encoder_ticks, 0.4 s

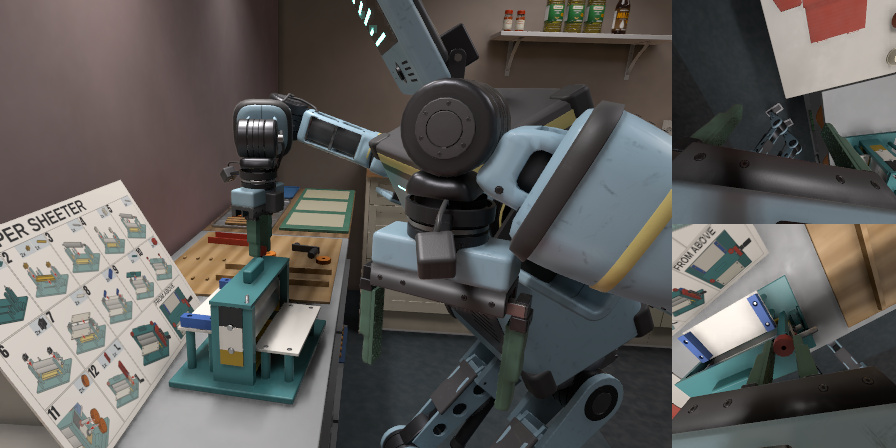R joints 140 34 -100 115 -74 84 116, 432 -120 174, -1 0 -100, -61 -79 0, 27. L joints 148 89 -90 127 -71 112 -93, 328 418 240, 0 0 -100, 70 -71 -1, 110. Torso joints 376. Base. Camera 506 747 471, -24 -93 -27, -97 24 3
3637,2438,908,3356,1211,3009,3368,27,3733,3061,1019,3497,1235,3325,986,110,376,0,0,2048

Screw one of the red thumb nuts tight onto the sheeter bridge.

3667,2430,871,3355,1225,2981,3852,24,3732,3061,1018,3496,1233,3324,985,110,377,0,0,2048
